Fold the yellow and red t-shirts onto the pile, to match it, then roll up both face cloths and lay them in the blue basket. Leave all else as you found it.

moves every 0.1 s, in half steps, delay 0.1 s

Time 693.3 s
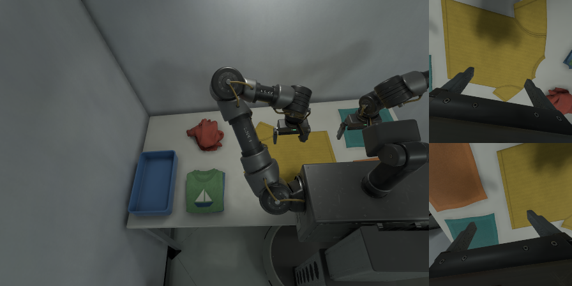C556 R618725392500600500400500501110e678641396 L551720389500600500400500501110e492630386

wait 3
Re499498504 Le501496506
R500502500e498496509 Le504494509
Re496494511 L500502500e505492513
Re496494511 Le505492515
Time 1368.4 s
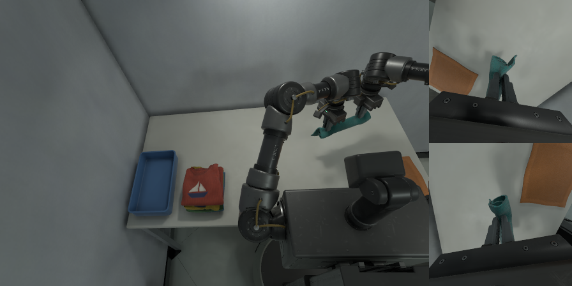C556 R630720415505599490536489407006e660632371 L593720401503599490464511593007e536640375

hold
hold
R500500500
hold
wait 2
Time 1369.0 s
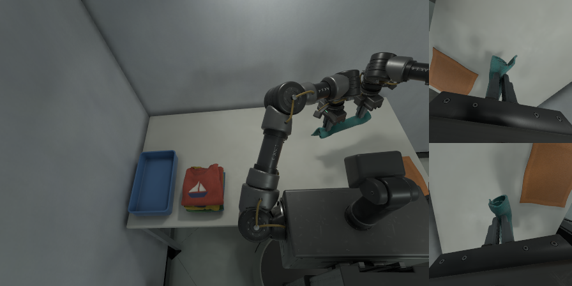C556 R630720415505599490536489407006e660632370 L592720401503599490464511593007e536640375

hold
B500500503
B500500509
B500500517
B500500524
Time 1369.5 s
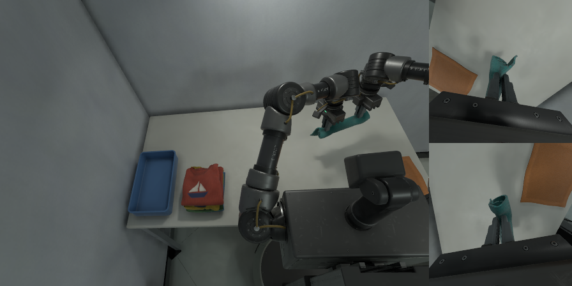C556 R629720415505599490537489408006e659632371 L592720401503599490463511592007e535640375

R496500501500498500500 B500500531
B500500538
B500500544
R498498500 L498498498500498500500 B500500550
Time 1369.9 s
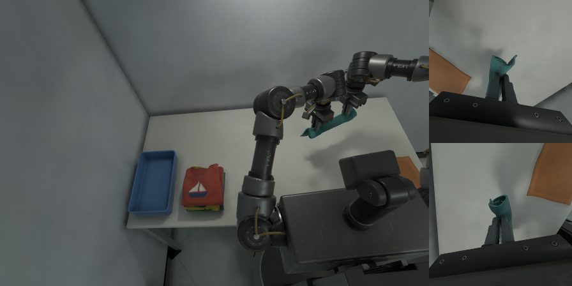C556 R615720421506599491546489412006e651632378 L579720403504599490454510588007e527640372

B500500556
B500500562
L498500500 B500500567
R498500498 B500500571
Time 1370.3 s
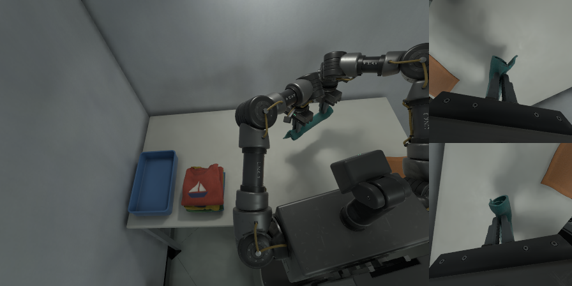C556 R591720426507599492560489421006e634632390 L558720402506599491440510579007e513640363

L498500498 B500500576
B500500579
B500500583
B500500585
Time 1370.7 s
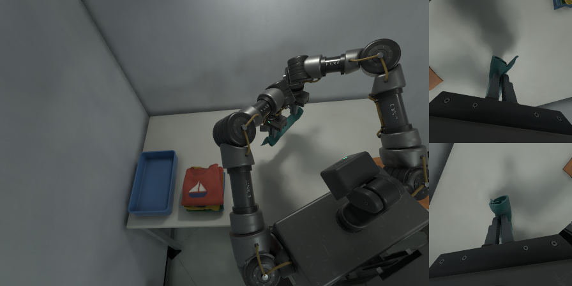C556 R558720427509599494576489436006e609632401 L531720396508599493424511564007e496640349

B500500586
B500500587
B500500589
R498498498 B500500589
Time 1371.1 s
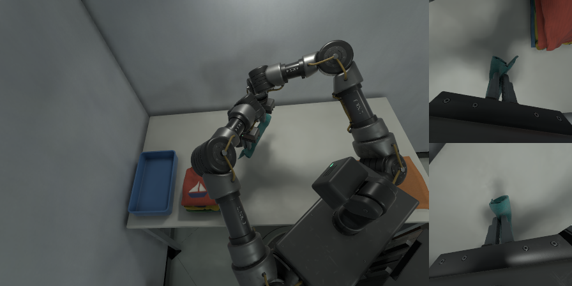C556 R522720419510599496590489457006e578632406 L503720383509599495410511543007e481640328

B500500589
B500500589
B500500586
R502500500 B500500583
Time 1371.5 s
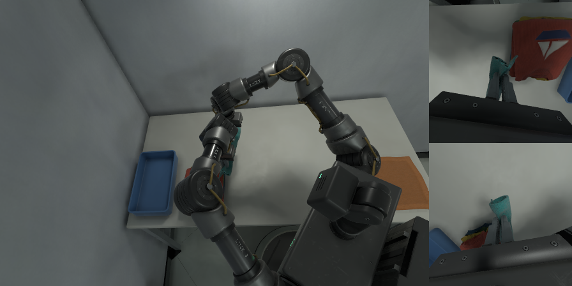C556 R488720401511599499598489481006e545632403 L479720362510599498402511519007e471640303

B500500580
B500500577
B500500573
B500500570
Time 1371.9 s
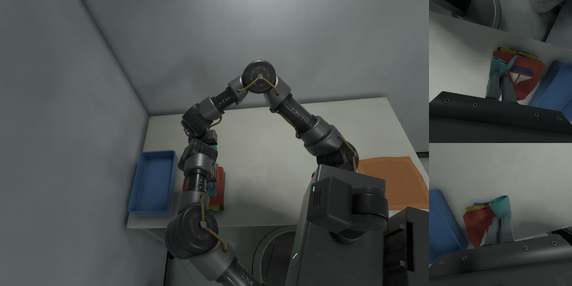C556 R462720379511599501599489504006e517632394 L463720339511599500401511497007e468640280

L500500500 B500500564
B500500559
R502498502 B500500553
B500500547
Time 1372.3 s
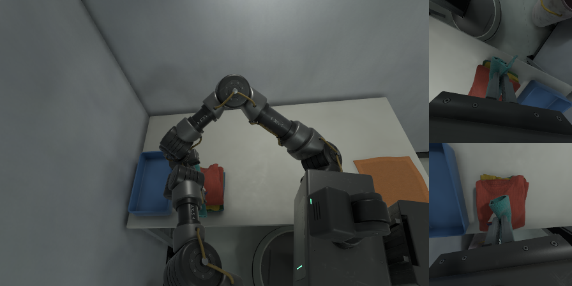C556 R446720357510599503597489522006e496632382 L454720318510599502403511479007e470640260

B500500540
L502498502 B500500533
R500500502 B500500527
B500500521
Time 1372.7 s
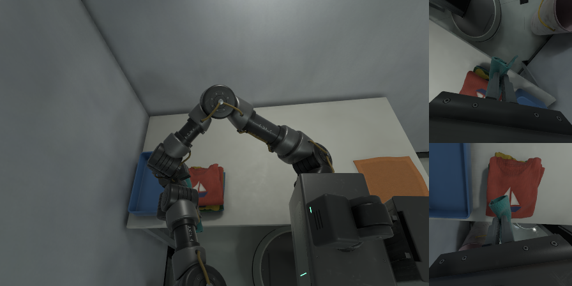C556 R438720343510599504594489532006e485632372 L450720305510599503406511468007e473640248

L500500502 B500500513
R503500504 B501500506
B507500501
B519500500
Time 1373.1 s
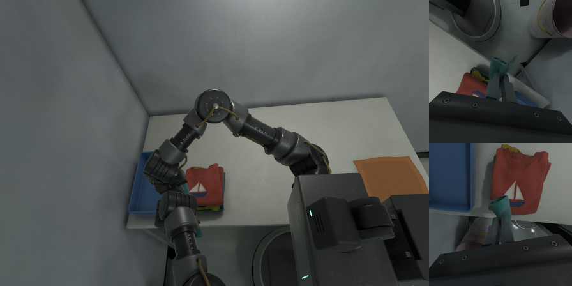C556 R436720339510599505593489536006e481632368 L449720301510599503407510465007e475640244

B534500499
B548500499
B557500499
B562500500
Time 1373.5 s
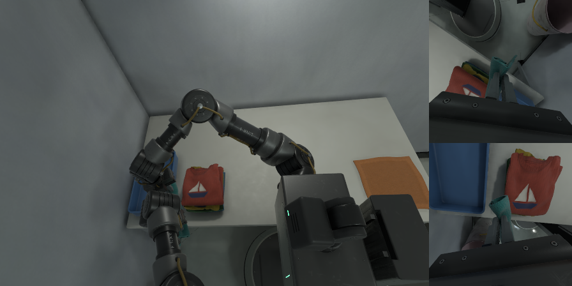C556 R421720340510599505593489536006e469632369 L435720302510599503407510465007e462640245

B562500499
B557500499
B548500499
B538500500
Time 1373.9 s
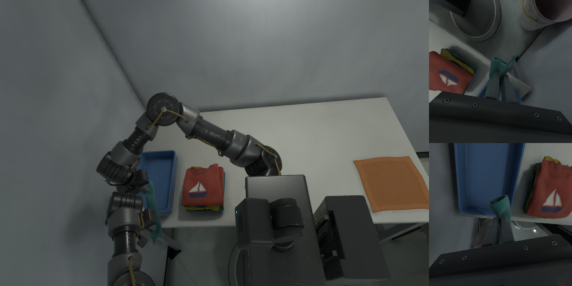C556 R396720340510599504593489535006e444632370 L409720302510599503407511465007e437640245

B523500500
B510500498
B508500487
B517500470
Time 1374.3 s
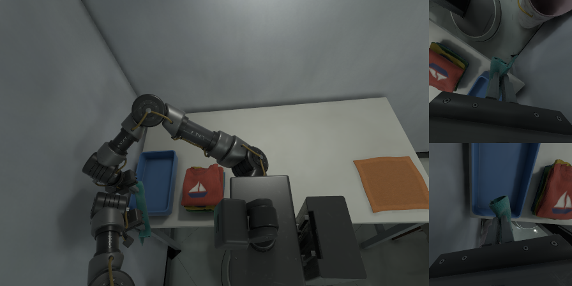C556 R387720341510599504593489535006e433632370 L401720303510599503407511465007e426640246

L499500504500500500500 B528499453
R489508508 B537498440
B542498432
R501500504498502500500 L501500504 B544497430
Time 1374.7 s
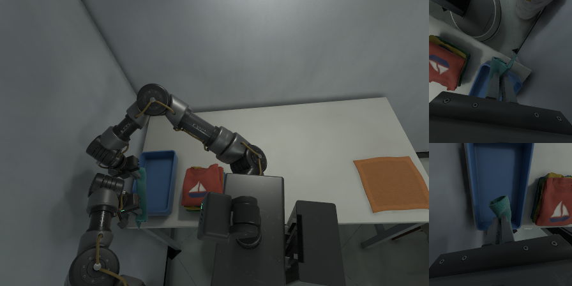C556 R386720361511599503597489522006e434632381 L393720321510599502403511479007e413640258

R506496499 B542497432
L504498499500502500500 B536498441
B529499454
B519499469
